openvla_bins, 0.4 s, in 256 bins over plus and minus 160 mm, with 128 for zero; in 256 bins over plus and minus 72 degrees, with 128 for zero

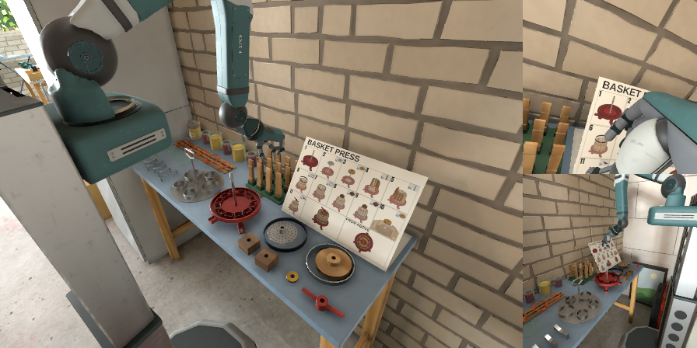R 33 -68 909, 2 63 78, 95 -25 19, 25, tips 15 18 124, 15 73 125, 6 43 75. Base. Camera 1535, -7 -83 -55

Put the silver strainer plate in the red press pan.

143 219 135 144 148 146 29 128 135 128 128 124 127 128 128 127 128 128 128
